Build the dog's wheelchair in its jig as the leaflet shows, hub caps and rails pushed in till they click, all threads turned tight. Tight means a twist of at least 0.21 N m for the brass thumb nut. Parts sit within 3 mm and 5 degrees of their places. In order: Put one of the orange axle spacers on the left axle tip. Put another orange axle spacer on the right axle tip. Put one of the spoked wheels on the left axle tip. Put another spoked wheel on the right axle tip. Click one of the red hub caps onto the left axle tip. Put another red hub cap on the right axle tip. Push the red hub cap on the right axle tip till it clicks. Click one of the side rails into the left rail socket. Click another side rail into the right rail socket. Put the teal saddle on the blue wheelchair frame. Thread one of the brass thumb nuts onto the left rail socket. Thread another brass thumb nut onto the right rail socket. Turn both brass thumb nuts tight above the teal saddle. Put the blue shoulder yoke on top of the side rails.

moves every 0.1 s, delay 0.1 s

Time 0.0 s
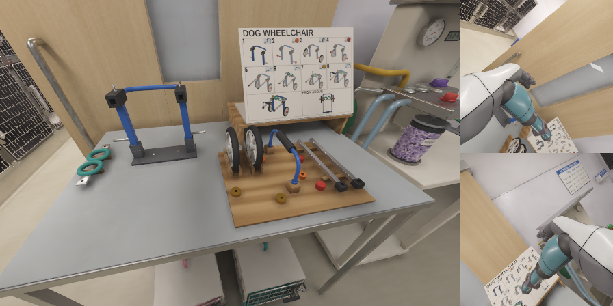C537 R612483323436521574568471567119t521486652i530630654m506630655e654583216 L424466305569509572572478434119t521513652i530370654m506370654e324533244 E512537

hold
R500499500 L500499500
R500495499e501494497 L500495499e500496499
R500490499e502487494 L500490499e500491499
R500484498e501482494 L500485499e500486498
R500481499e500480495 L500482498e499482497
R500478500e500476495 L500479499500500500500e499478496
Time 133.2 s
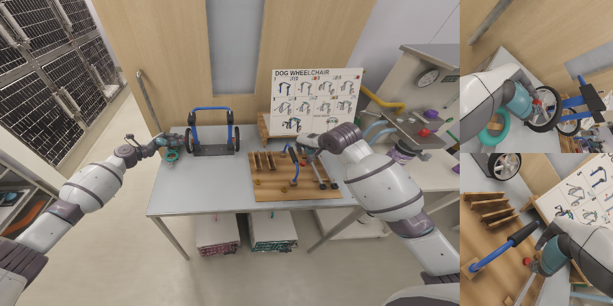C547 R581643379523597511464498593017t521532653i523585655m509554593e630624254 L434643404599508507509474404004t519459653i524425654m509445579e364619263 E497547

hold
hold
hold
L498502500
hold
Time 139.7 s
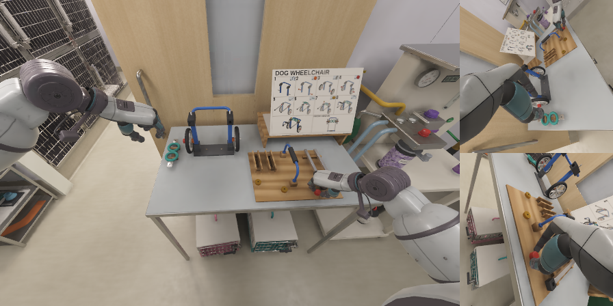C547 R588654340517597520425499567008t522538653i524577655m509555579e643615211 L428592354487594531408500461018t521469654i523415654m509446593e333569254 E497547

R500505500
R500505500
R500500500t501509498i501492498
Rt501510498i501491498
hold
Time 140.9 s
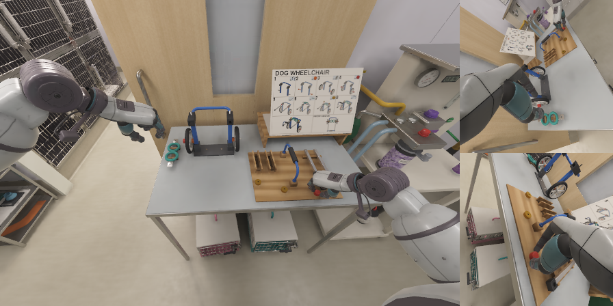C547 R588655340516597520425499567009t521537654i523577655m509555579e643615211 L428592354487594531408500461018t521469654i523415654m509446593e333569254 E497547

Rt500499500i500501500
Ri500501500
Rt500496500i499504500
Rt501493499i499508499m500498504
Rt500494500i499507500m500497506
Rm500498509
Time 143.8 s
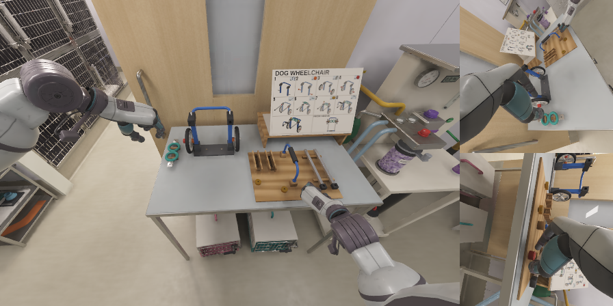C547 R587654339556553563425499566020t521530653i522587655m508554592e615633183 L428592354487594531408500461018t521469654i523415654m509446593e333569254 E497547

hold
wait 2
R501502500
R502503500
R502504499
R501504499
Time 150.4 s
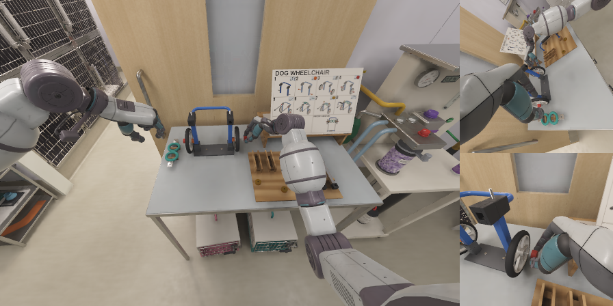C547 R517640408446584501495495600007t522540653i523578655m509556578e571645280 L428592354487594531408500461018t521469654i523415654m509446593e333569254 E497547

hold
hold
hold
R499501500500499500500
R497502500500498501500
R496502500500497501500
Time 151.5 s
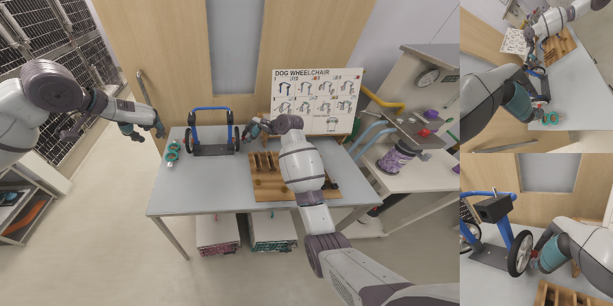C547 R515641408445583499491495599008t522539653i524579655m509556578e570645280 L428592354487594531408500461018t521469654i523415654m509446593e333569254 E497547

R497500500e502499501
R496500500e507498501
R497500500e507498501
hold
hold
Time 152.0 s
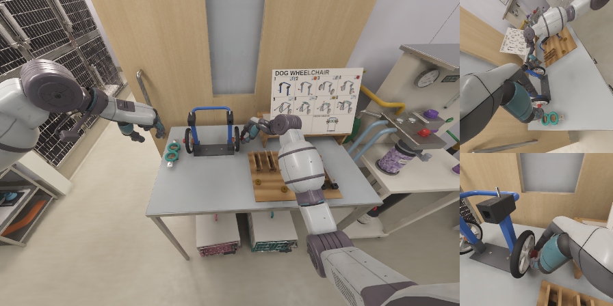C547 R513641408445583499491495599008t522539653i524579655m509556578e572644280 L428592354487594531408500461018t521469654i523415654m509446593e333569254 E497547

hold
R498500500
R497500499
R496500499
R496500500
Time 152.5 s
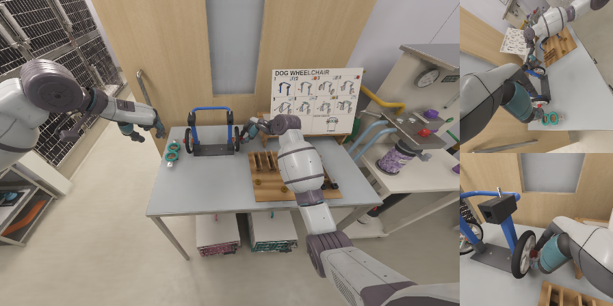C547 R513641408445583499491495599008t522539653i524579655m509556578e572644280 L428592354487594531408500461018t521469654i523415654m509446593e333569254 E497547

R497500500
Rt501507498i501493498
Rt501509498i501492498
Rt501510497i501490497
Rt502512496i502489497
Rt502513496i502488497
Rt502515496i502486496
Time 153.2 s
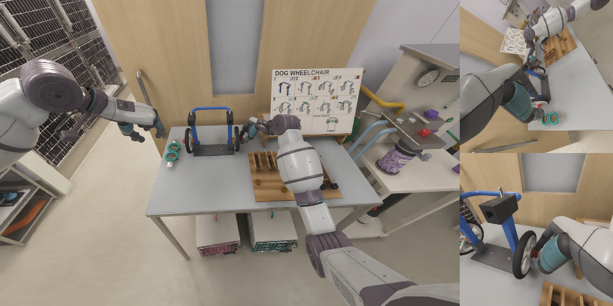C547 R512641408445583499491495599007t521540653i523578655m509556578e571644280 L428592354487594531408500461018t521469654i523415654m509446593e333569254 E497547

hold
Rt502511497i502490497
Rt501503499i501496499
Rt500499500i500501500
hold
Rt500499500i500501500
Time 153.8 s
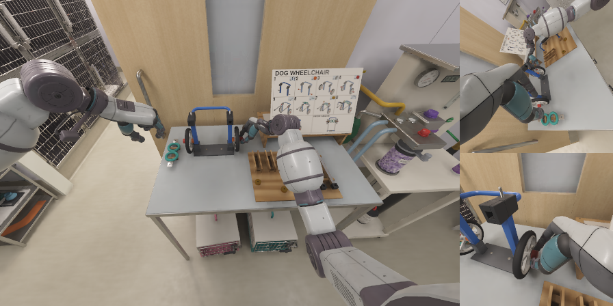C547 R512641408445583499491495599008t521539653i523579655m509556578e571644280 L428592354487594531408500461018t521469654i523415654m509446593e333569254 E497547

Ri500501500
Rt501497500i500503500
Rt500494500i499505500m500499504
Rt500494500i499504500m500500507
Rm500501509
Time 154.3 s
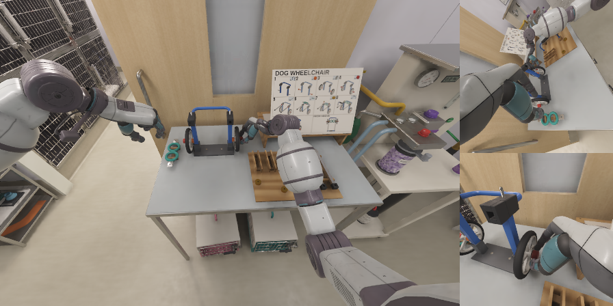C547 R512642408445583499491495599013t521535653i523583655m509555579e571644280 L428592354487594531408500461018t521469654i523415654m509446593e333569254 E497547

R501500500m500500508
R507500501i500499500m500501504
R514500500m500500503
R517498492m500500502
R515496484m500499503
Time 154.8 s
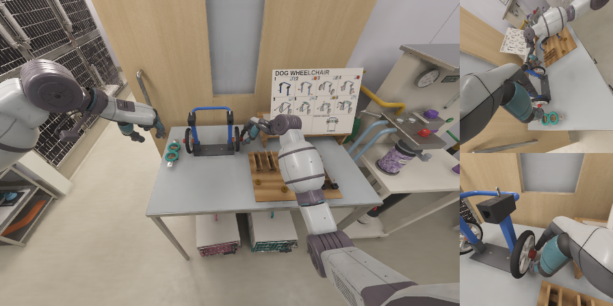C547 R514641408445583499491495599018t521532653i522585655m509556590e573644280 L428592354487594531408500461018t521469654i523415654m509446593e333569254 E497547

R508496483
R501497487
R496499493
R494500498
R495501500
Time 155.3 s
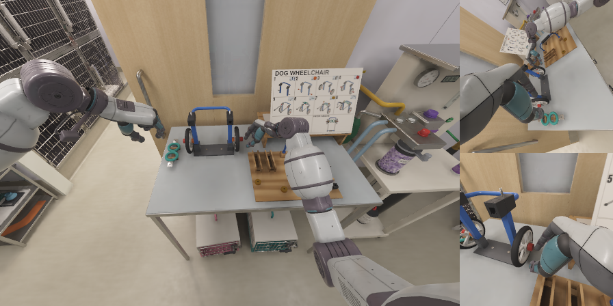C547 R518640401445583500491494599018t521532653i523585655m509554592e576646275 L428592354487594531408500461018t521469654i523415654m509446593e333569254 E497547

hold
Ri500501500
hold
hold
R495500500
R492500500
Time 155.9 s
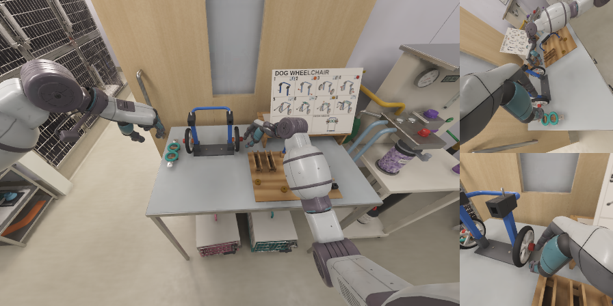C547 R517640401445583499491495599018t521532653i523585655m509555592e575646275 L428592354487594531408500461018t521469654i523415654m509446593e333569254 E497547

R489500499i500501500
R487500499
R484500498
R483500498i500502500
hold
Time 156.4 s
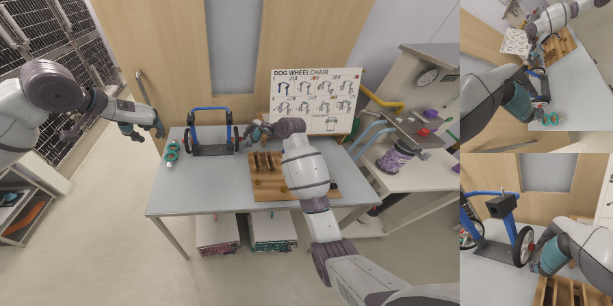C547 R515640401446584500493495600017t521532653i523584654m509555592e573646275 L428592354487594531408500461018t521469654i523415654m509446593e332569254 E497547

R484501499
Ri500502501
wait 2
Ri500503501
hold
Ri500504501
R484501498
R490501499i500504502
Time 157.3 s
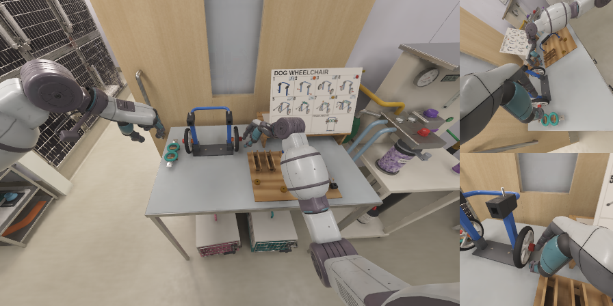C547 R515640402446584501494495600017t521532653i523584654m509555592e573646275 L428592354486594531408500461018t521469654i523415654m509446593e332569254 E497547

R496501499
R502501500
R505501501i500504501
R505501501
Ri500501499
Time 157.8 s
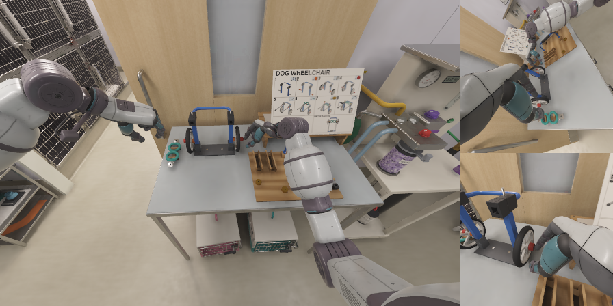C547 R518640401445584500491495599019t521532653i523588656m509555592e577646275 L428592354487594531408500461018t521469654i523415654m509446593e333569254 E497547

Ri500498499
Ri500497499
R500500500
hold
Lt500501500i500498501m500500501
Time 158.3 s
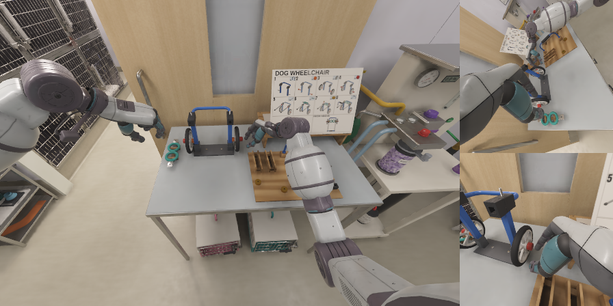C547 R518640401445583499491495599018t521532653i523585655m509555592e577646275 L428592354487594531408500461018t521469654i523415654m509446593e333569254 E497547

Lt500511502i500487503m499499514
Lt500527502i505472503m498484540
Lt500538499i509464499m498449556
Lt501534496i509471496m500436545
Li507484496m502442519
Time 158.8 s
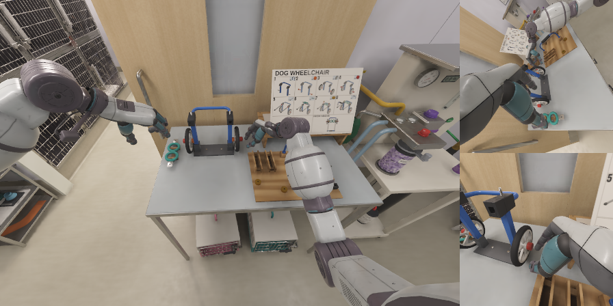C547 R518640401445583499491495599018t521531653i523585655m509555592e577646275 L428592354487594531408500461082t521500655i529381657m507415646e333569254 E497547

Lm502468503
hold
Li500499500
hold
hold
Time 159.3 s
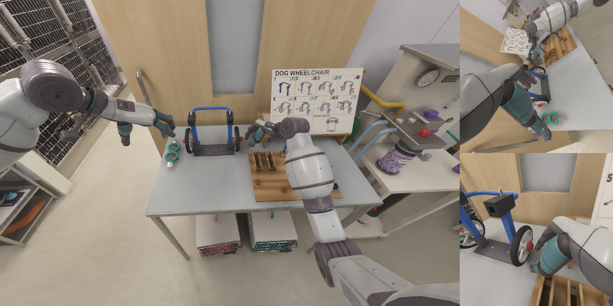C547 R518640401445583499491495599018t521531653i523585655m509555592e577646275 L428592354487594531408500461119t522514652i534370653m509370655e333569254 E497547

hold
R507497498500499499500 L507501500t500492502i500503501m500503500
R515494495501497498500 L516503501500501500500t500488502i500507501m500506500
R526487489503494496500 L529506502500502500500t500486501i500510501m500509500
R533481483505491494500 L540508502500502500500t499488500i500510500m501510500
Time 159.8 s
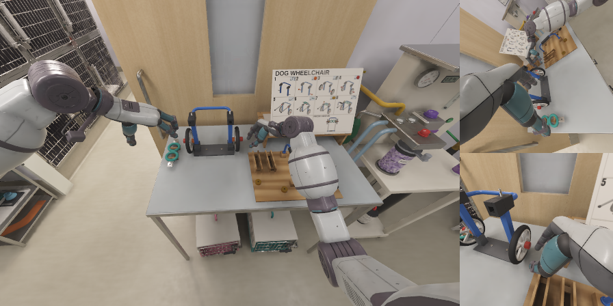C547 R523638400447585499488494599018t521531653i523585655m509555592e580645275 L432593354487594531408500462109t522505654i533376655m509375655e335571257 E497547

R542476477506489492500 L550509503500503500500t499491500i500509500m501511500
R547473472507487491500e544487489 L557510503500503500500t500491500i500510500m500511500
R551472470507486490500e546485486 L561512503500503500500t500490500i500510500m500511500
R552473469507485490500e548482485 L562511503501503500500t500489500i500510500m500511500
R553474468507485490500e548480482 L562511503501504500500t500490500i500510500m500511500
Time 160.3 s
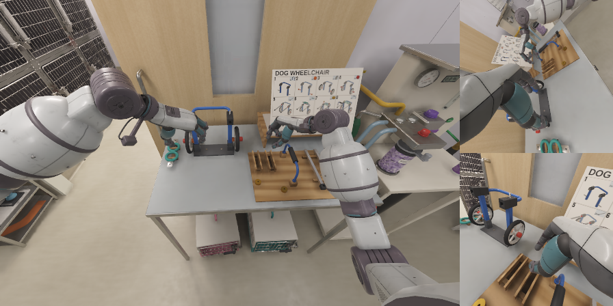C547 R546626386462592500466486593018t521531653i523585655m509555592e600640269 L460599356489594532406500466076t521489654i533392655m509392655e348583276 E497547

R552475467507485490500e546479480 L563512503500504500500t500492500i500510500m500511500
R552475467506485490500e544477479 L562511503500504500500t500492500i500511500m500511500
R552475467506485490500e542476478 L562512504500503500500t500492500i500511500m500511500
R552475467507485490500e539476476 L562512504501503500500t500491500i500511500m500511500
R552475467507485490500e536477475 L562512503501504500500t500490500i500506500m500506500
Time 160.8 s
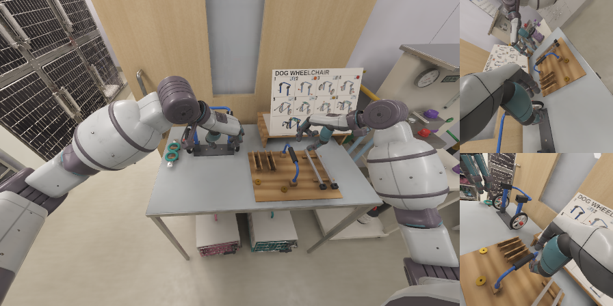C547 R574613370479598506440483578018t521531653i523585655m509555592e623629259 L492605359490594532404500472046t521475654i533409655m509410655e372594298 E497547

R553475467507486490500e533477475 L561512502501504500500t500497500i500506500m500506500
R553475466506486490500e529477475 L561512503500504500500t500496500i500505500
R552476466506485490500e525478475 L562512504500503499500t500498499i500503499m500503499
R552475467507485490500e522480476 L562511504501503499500t501492498i500505499m500504498
R553480466506486490500e518484475 L562513503501503500500t500498500i501500500m500501500
